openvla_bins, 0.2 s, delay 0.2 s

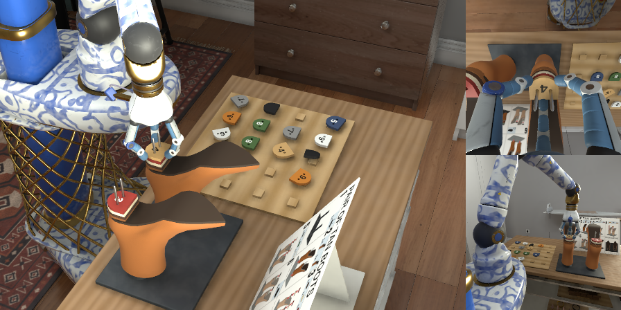R -160 -13 1346, 2 76 65, 81 -39 44, 41, tips 0 -28 146, 25 15 146, -25 14 146. Base. Camera 1100, -2 -75 -66

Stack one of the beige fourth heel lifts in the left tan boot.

128 128 128 128 128 128 78 128 125 129 133 131 129 123 131 129 128 128 128
